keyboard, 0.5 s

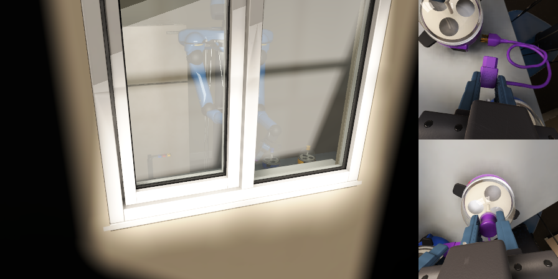R 191 960 2006, 0 100 -1, -98 0 18, 26. L 322 990 2067, -43 89 13, 20 -4 98, 26. Base. Camera 1094, 0 39 92, 100 0 0

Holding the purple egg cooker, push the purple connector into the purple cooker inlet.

R> f6 s1 x26 L> a2 f19 s13 q1 x26
